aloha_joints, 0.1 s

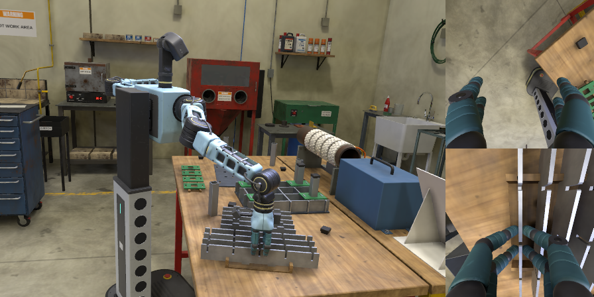R joints 99 125 -115 55 96 -72 -122, 13 -757 59, 0 0 -100, 61 79 0, 3, tips 19 -9 131, 19 11 131, -19 11 131, -19 -9 131. L joints 81 118 -74 119 -82 94 -64, 271 508 233, 0 0 -100, 41 -91 0, 112, tips 19 66 131, 19 -66 131, -19 -66 131, -19 66 131. Torso joints 773. Base. Camera -640 -1457 619, 56 79 -25, 82 -56 6
[1.405, 2.062, -1.294, 2.082, -1.439, 1.647, -1.117, 1.00, 0.019, 0.066, 0.131, 0.019, -0.066, 0.131, -0.019, -0.066, 0.131, -0.019, 0.066, 0.131, 1.722, 2.181, -2.011, 0.965, 1.681, -1.262, -2.127, 0.03, 0.019, -0.009, 0.131, 0.019, 0.011, 0.131, -0.019, 0.011, 0.131, -0.019, -0.009, 0.131, 0.773, 0.000, 0.000, 0.000]

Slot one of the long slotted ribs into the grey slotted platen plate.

[1.406, 2.062, -1.294, 2.081, -1.439, 1.647, -1.117, 1.00, 0.019, 0.066, 0.131, 0.019, -0.066, 0.131, -0.019, -0.066, 0.131, -0.019, 0.066, 0.131, 1.722, 2.182, -2.011, 0.967, 1.681, -1.261, -2.126, 0.00, 0.019, 0.008, 0.122, 0.019, -0.013, 0.118, -0.019, -0.013, 0.118, -0.019, 0.013, 0.118, 0.773, 0.000, 0.000, 0.000]
